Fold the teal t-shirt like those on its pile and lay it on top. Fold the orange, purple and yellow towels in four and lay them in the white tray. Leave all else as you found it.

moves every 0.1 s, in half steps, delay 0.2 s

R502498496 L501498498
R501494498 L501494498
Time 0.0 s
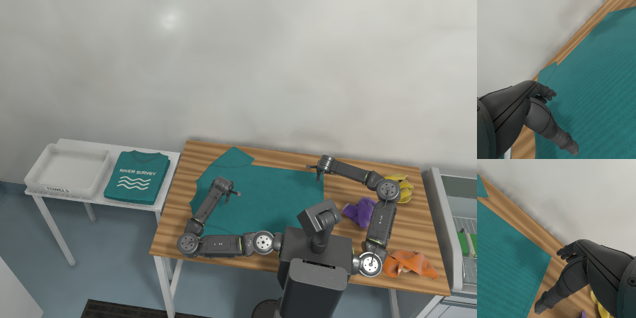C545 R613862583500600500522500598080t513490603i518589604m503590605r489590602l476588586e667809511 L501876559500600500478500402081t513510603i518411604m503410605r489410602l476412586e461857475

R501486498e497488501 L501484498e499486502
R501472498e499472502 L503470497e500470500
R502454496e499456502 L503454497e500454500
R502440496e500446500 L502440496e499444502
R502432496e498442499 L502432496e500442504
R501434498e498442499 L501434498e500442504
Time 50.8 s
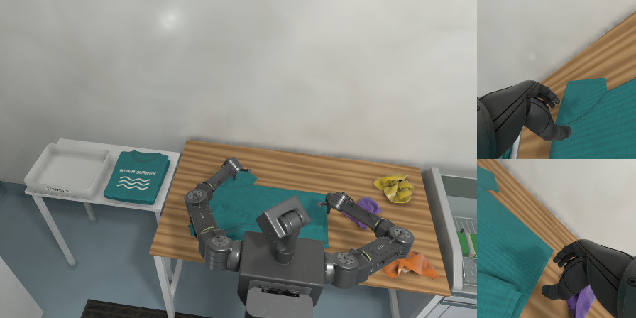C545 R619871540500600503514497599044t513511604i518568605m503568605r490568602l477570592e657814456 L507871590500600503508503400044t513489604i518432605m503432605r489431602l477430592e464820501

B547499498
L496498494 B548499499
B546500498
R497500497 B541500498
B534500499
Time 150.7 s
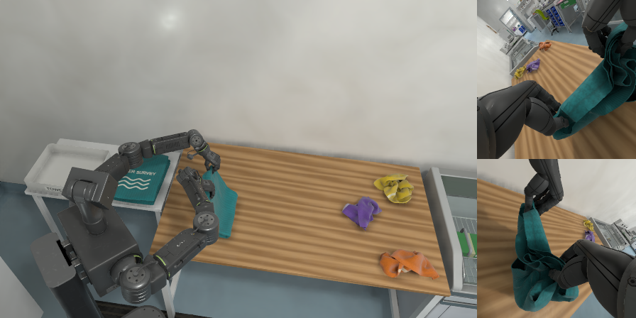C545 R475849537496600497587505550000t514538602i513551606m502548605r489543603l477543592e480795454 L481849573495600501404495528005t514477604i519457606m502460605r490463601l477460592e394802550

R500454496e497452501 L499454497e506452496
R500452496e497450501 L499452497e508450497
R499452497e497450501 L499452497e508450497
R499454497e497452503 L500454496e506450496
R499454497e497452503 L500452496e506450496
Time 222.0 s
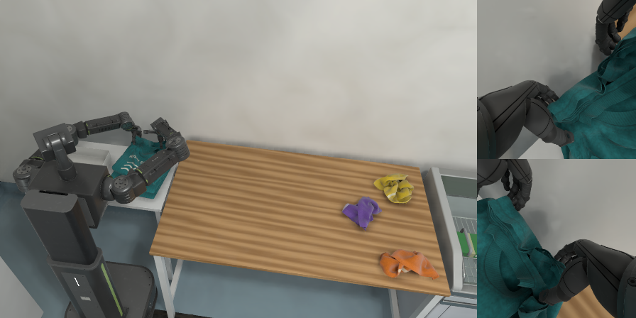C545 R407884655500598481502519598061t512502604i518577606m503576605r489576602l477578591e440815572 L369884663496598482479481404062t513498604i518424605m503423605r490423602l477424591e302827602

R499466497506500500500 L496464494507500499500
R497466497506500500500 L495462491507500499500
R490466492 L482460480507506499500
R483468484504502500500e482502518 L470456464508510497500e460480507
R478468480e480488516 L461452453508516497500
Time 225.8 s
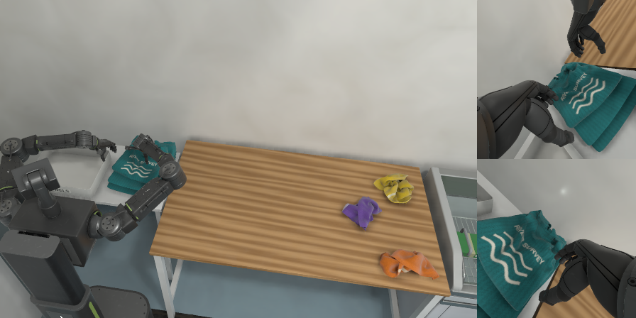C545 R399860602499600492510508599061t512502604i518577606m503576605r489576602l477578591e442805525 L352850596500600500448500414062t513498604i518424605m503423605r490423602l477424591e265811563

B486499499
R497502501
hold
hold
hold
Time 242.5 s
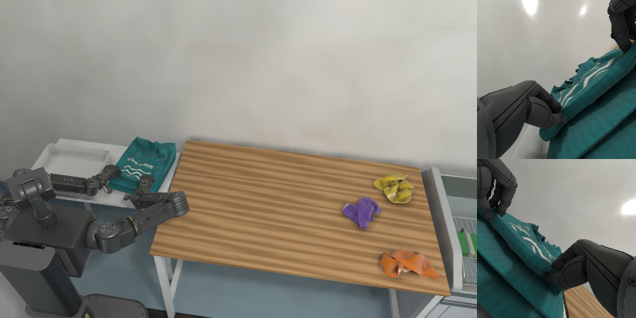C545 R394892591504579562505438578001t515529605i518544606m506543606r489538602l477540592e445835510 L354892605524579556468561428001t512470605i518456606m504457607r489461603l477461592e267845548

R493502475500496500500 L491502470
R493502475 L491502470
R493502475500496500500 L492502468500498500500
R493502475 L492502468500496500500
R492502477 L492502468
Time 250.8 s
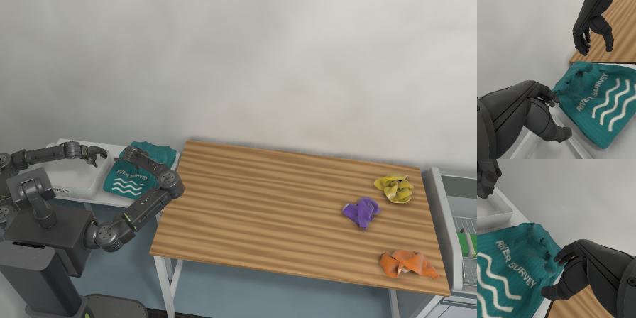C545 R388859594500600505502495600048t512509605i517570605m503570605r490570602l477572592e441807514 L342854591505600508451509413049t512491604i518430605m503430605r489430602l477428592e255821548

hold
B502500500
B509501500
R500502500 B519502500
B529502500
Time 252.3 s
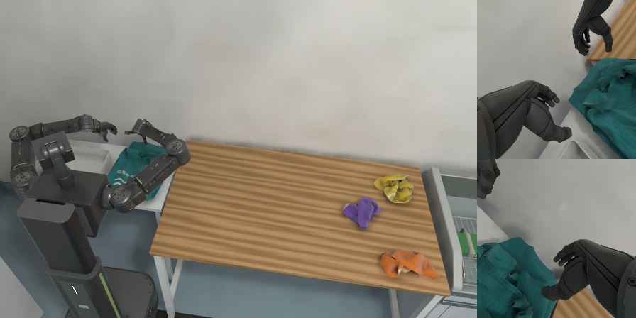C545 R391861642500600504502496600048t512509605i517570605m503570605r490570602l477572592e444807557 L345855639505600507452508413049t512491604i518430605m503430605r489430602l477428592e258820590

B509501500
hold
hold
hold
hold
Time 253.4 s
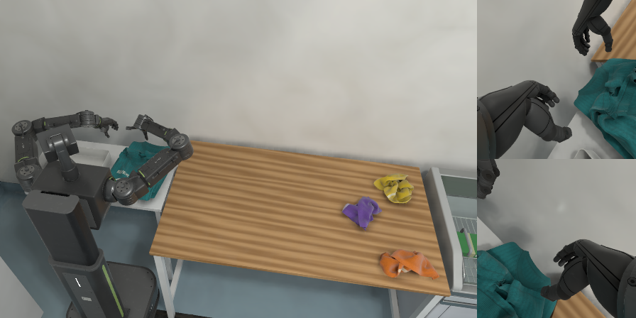C545 R391859646500600505502495600049t514507605i517569605m503569605r490569602l477571592e446806565 L345853643505600508452509413049t512491604i518430605m503430605r489430602l477428592e257819599

Rt512480492
Rt512481489
Rt512487490
Rt510493493
Rt508497496
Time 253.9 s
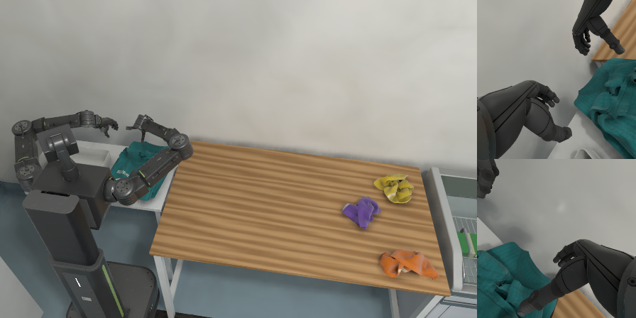C545 R391859647500600505502495600078t534477597i517568605m503568605r490568602l477570592e446806565 L345853643505600508452509413049t512491604i518430605m503430605r489430602l477428592e257819599

Rt506499498
Rt508500497
Rt512500495
Rt513500494
Rt511500494
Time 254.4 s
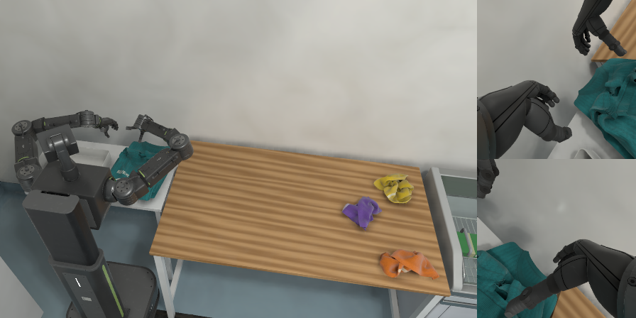C545 R391859647500600505502495600080t546474591i517568605m503568605r490568602l477570592e446806565 L345853643505600508452509413049t512491604i518430605m503430605r489430602l477428592e257819599

Rt512498491
Rt512498489
R499500493t512500490
Rt513501488
R499500493t514504487
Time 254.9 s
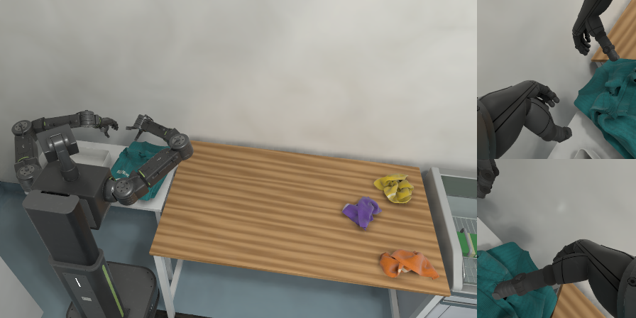C545 R391859646500600505502495600077t567479582i517568605m503568605r490568602l477570592e446806565 L345853643505600508452509413049t512491604i518430605m503430605r489430602l477428592e257819599

Rt511504489
Rt509503490
Rt506503492
Rt505502494
R497510507500502500500t506503492
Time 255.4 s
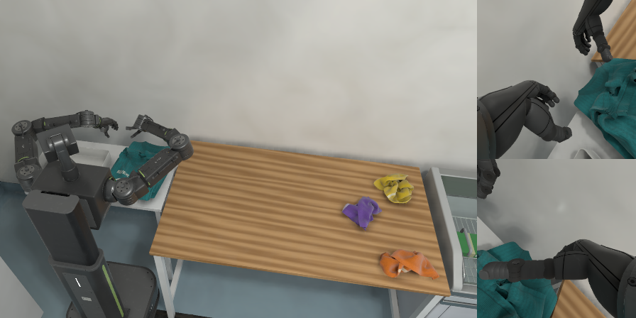C545 R391858646500600505502495600073t584483565i517568605m503568605r490568602l477570592e446805565 L345853643505600508452509413049t512491604i518430605m503430605r489430602l477428592e257819599

R492524525500506500500
R489538543498510499500t506504491
R486546555497512501500t506505488 L499502497
R484550558497512501500t506505487
R482550558497512501500t505505489
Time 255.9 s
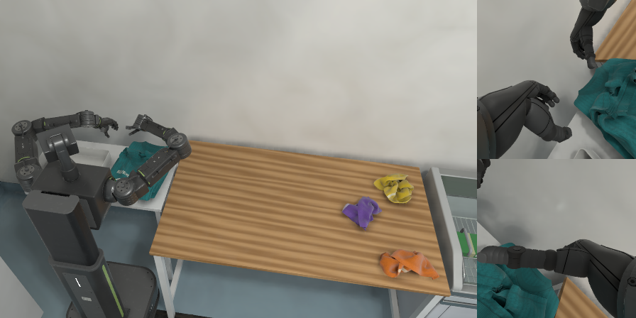C545 R390862651500600504506496600067t592488554i517568605m503568605r490568602l477570592e443807568 L345853643504600508452509413049t512491604i518430605m503430605r489430602l477428592e257819599

R482550558498512499500t503503493
R485550557498512499500t503503494
R485550557498512499500t503503492
R483550556498512499500t503504491
R483550556498514499500t502503487e397550550
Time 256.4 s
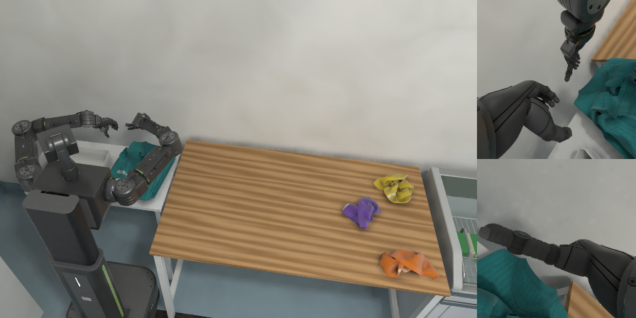C545 R387872664500600502514498599059t599496541i517568605m503568605r490568602l478570592e433813577 L345853643505600508452509413049t512491604i518430605m503430605r489430602l477428592e257819599

R483548556498514499500
R488546545500510500500
R492544525t500500497
R498542506
R500540496
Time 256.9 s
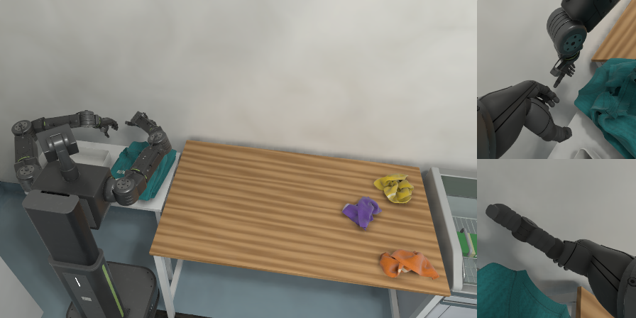C545 R384882676500600499522501597055t602501527i517568605m503568605r490568602l477570592e418820585 L345853644505600508452509413049t512491604i518430605m503430605r489430602l477428592e257819599

R501538492
R500538489
R500540489
R499538491
R500538489
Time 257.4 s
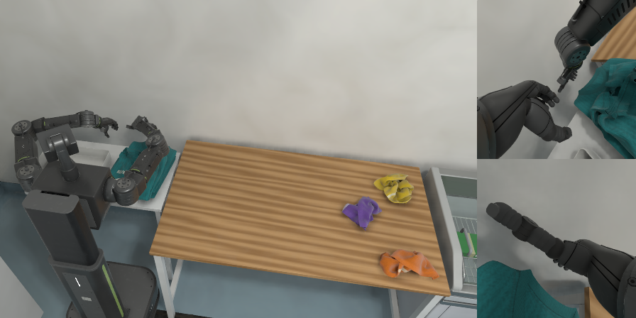C545 R384890677500600500523500597054t602501527i517568605m503568605r490568602l477570592e414825586 L345853643505600508452509413049t512491604i518430605m503430605r489430602l477428592e257819599

R500538489
R500538489
R500538489
R501538487
R501538487
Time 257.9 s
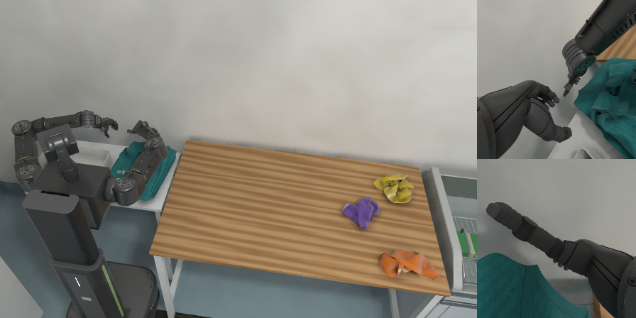C545 R384899677500600500523500597054t602501527i517568605m503568605r490568602l477570592e412830586 L345853643505600508452509413049t512491604i518430605m503430605r489430602l477428592e257819599

R499530487
hold
hold
hold
hold
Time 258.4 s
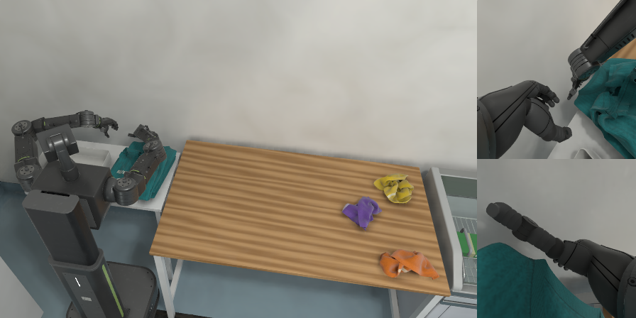C545 R384905677500600500523500597054t602501527i517568605m503568605r490568602l477570592e410835586 L345853644505600508452509413049t512491604i518430605m503430605r489430602l477428592e257819599

hold
hold
hold
R503496488
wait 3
R499498482
R497498475
R497498471e483506504
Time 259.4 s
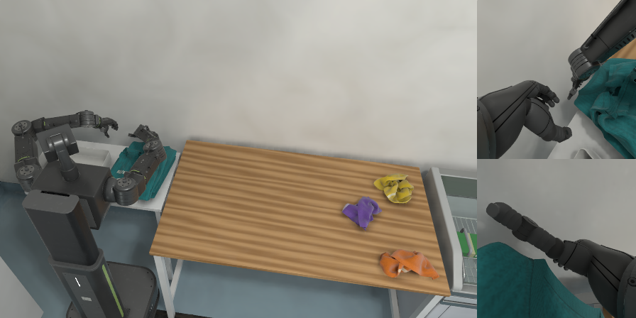C545 R384905677500600500523500597054t602501527i517568605m503568605r490568602l477570592e410835586 L345853644505600508452509413049t512491604i518430605m503430605r489430602l477428592e257819599

R495498470
R497498471
R498500469
R498500469
R495500470
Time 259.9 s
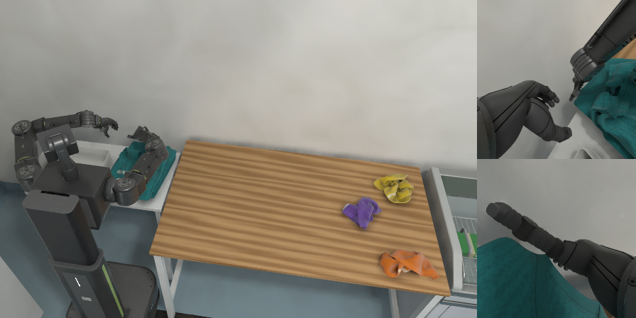C545 R383905674500600500523500597054t602501527i517568605m503568605r490568602l477570592e413833585 L345853643505600508452509413049t512491604i518430605m503430605r489430602l477428592e257819599

R494500472l499501499
R494500474l499502499
R495500476498498499500l498503499
R494500478i501498500l499500499
R495500481500496500500l500497500
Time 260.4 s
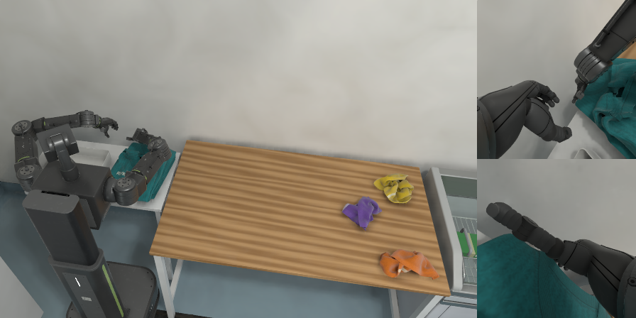C545 R382905670500600500523500597055t602501527i517568605m503568605r490568602l476572591e417831584 L345853644505600508452509413049t512491604i518430605m503430605r489430602l477428592e257819599

R493500480i501496500l501497501
R493500480500496500500i500496500l500497502
R494500478i499496499l501495502
R494500478l501494501
R493500480500498500500i498499499
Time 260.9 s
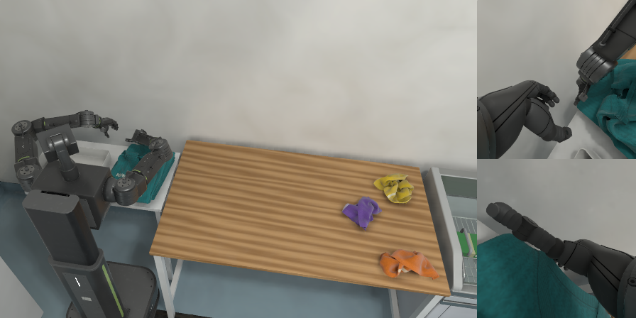C545 R381905667500600500521500598054t602501527i518567605m503568605r490568602l476571591e418831584 L345853644505600508452509413049t512491604i518430605m503430605r489430602l477428592e257819599

R493500480500496500500i499503500l500499500
R493500480l499503499
R493500480i501503501l499505498
R493500480500498500500l498505498
R493500480500496500500
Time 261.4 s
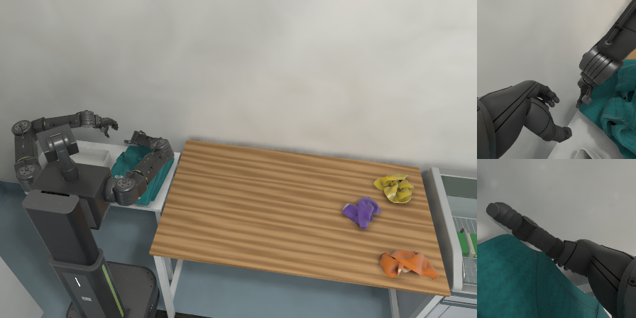C545 R380905665500600500518500598054t602501527i517566605m503568605r490568602l477569592e420830583 L345853644505600508452509413049t512491604i518430605m503430605r489430602l477428592e257819599

R492500482l499499500
R495502485i501497500l500497501
Ri501496500l501496501
Ri500495500l501497502
Ri499495500l501495502
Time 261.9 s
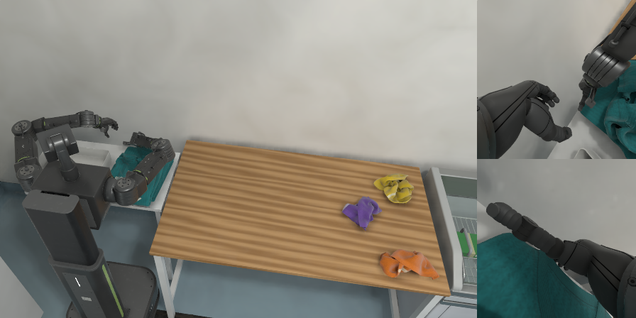C545 R378905662500600500516500599055t602501527i518569605m503568605r490568602l475572590e421830583 L345853644505600508452509413049t512491604i518430605m503430605r489430602l477428592e257819599

Rl501494502
Ri498498500l501492501
Ri498502500l500497500
Ri499504500l499504499
Ri501503500
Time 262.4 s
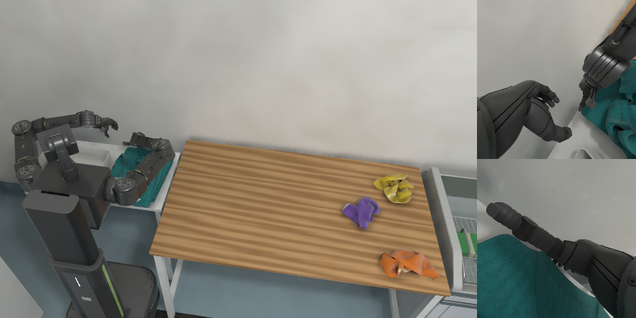C545 R378905662500600500516500599052t602501527i517564605m503568605r490568602l476567593e421830583 L345853644505600508452509413049t512491604i518430605m503430605r489430602l477428592e257819599

Rl499505498
Rl499501499
R500500494l501499500
R498500490
R495500487500498500500
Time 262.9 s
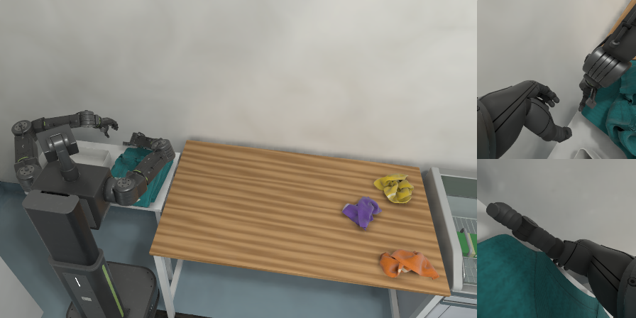C545 R378905662500600500516500599054t602501527i517567605m503568605r490568602l475571591e421830583 L345853643505600508452509413049t512491604i518430605m503430605r489430602l477428592e257819599

R493500486
R492500484500496500500e480506507
R492500484
R490500483l500498500
R490500483498498499500i500501500l500497500
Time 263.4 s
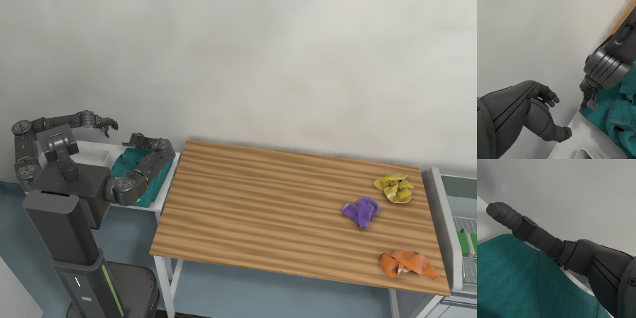C545 R377905661500600500515500599054t602501527i517567605m503568605r490568602l477571592e422830583 L345853644505600508452509413049t512491604i518430605m503430605r489430602l477428592e257819599

R490502483499496497500
R490502483i501500500l500497500
R490500483500496500500i500499500
R492500484i500499500
R492500484500498500500l500499501
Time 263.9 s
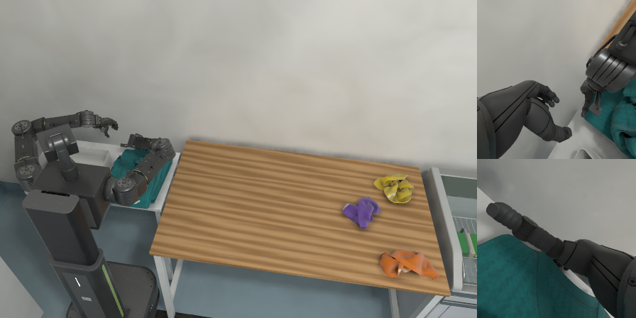C545 R375905659500600500513500599054t602501527i518568605m503568605r490568602l477568591e422829583 L345853644505600508452509413049t512491604i518430605m503430605r489430602l477428592e257819599

R493500486500498500500l500500501
Rl500501501
Rl499501500
Rl499501499
Ri500499499l498504499
Ri500498499l499501499
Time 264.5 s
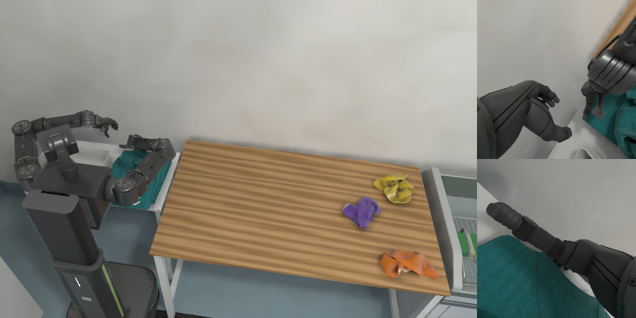C545 R374905657500600500511500599054t602501527i518568605m503568605r490568602l476570592e422829583 L345853644505600508452509413049t512491604i518430605m503430605r489430602l477428592e257819599

Rl500499500
Ri500497500l502498500
R500494500
R502488505i500497501
R502484510
R505476509i500500501
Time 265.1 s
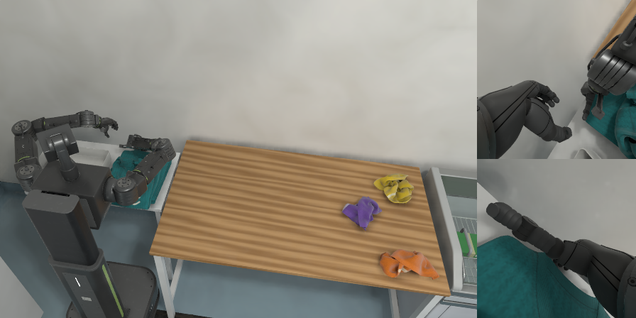C545 R373905658500600500511500599054t602501527i518567605m503568605r490568602l477570591e422829583 L345853644505600508452509413049t512491604i518430605m503430605r489430602l477428592e257819599

R511458505i500502500
R518440499
R520426493e507468499
R522422490e510466498
R522420490e509464495
